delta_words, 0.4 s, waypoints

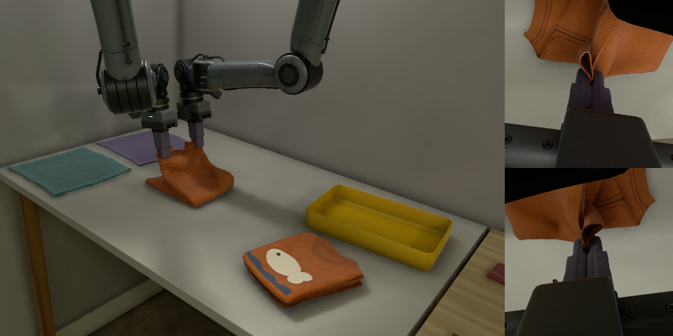R -132 503 1311, 15 98 -12, -76 19 62, 5. L -216 503 1214, 15 98 -12, 76 -19 -62, 4. Base. Camera 612, 2 40 92, 100 -6 0

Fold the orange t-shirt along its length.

R left 12 down 33 away 11 tipnear 1 tipright 2 close 5 L left 13 down 33 away 11 tipnear 2 tipright 3 close 4 B500500500
